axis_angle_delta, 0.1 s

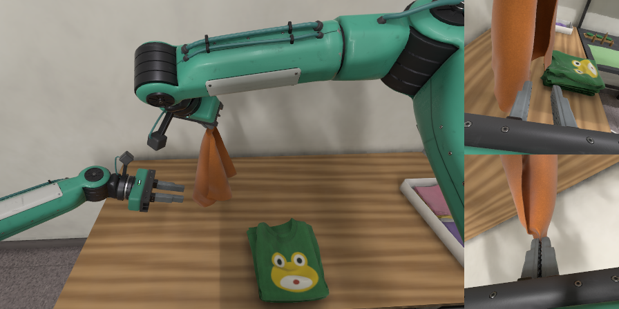R 592 31 1155, 58 -27 -77, 42 91 -1, 2. L 546 124 958, 5 -95 -30, -100 -6 1, 27. Base. Head -3 40. Camera 140 -2 1440, 76 -4 -65, -5 -100 0

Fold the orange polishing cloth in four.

right position: 0.0 0.0 0.0; gripper: 0.0
left position: -0.3 -2.0 0.1; rotation: -0.74 -0.10 -0.67 1.4
base: 0.0 0.0 0.0
head: -0.1 0.0
